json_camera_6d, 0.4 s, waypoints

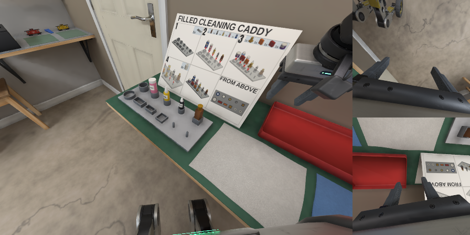R 276 -52 304, 14 40 91, -91 -30 27, 52. L -437 53 233, 0 67 74, -100 6 -6, 110. Base. Head -5 48. Camera 344, 0 -67 -74
{"right": {"position": [0.276, -0.052, 0.304], "rotation": [-0.380, 0.867, -0.323, -0.915, -0.301, 0.270], "gripper": 0.052}, "left": {"position": [-0.437, 0.053, 0.233], "rotation": [0.085, 0.740, -0.667, -0.996, 0.064, -0.056], "gripper": 0.110}, "base": [0.000, 0.000, 0.000], "head": [-0.086, 0.837]}

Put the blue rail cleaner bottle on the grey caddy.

{"right": {"position": [0.366, -0.037, 0.291], "rotation": [-0.515, 0.817, -0.260, -0.834, -0.408, 0.370], "gripper": 0.052}, "left": {"position": [-0.437, 0.053, 0.232], "rotation": [0.085, 0.740, -0.667, -0.996, 0.064, -0.057], "gripper": 0.110}, "base": [0.000, 0.000, 0.000], "head": [-0.087, 0.837]}
